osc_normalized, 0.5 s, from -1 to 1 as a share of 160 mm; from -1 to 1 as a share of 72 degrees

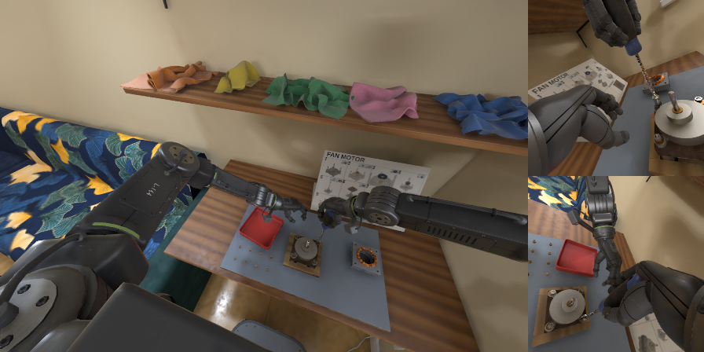R 475 -64 247, -8 2 -100, 65 76 -4, 20, tips 13 20 104, 20 52 105, 5 53 106, -9 36 47, -18 35 43. L 520 21 141, -3 -42 -90, -52 78 -35, 26, tips 12 -20 104, 20 -59 106, 5 -58 105, -8 -34 55, -18 -33 50. Base. Camera 131 27 753, 66 23 -71, 33 -94 0

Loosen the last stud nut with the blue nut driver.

[0.018, -0.005, -0.013, 0.003, -0.006, -0.309, 0.87, 0.000, 0.000, 0.000, 0.000, 0.000, 0.000, 0.000, 0.000, 0.000, 0.000, 0.000, 0.000, 0.000, 0.000, 0.000, 0.000, 0.000, 0.000, 0.000, 0.000, 0.000, 0.36, 0.000, 0.000, 0.000, 0.000, 0.000, 0.000, 0.000, 0.000, 0.000, 0.000, 0.000, 0.000, 0.000, 0.000, 0.000, 0.000, 0.000, 0.000]
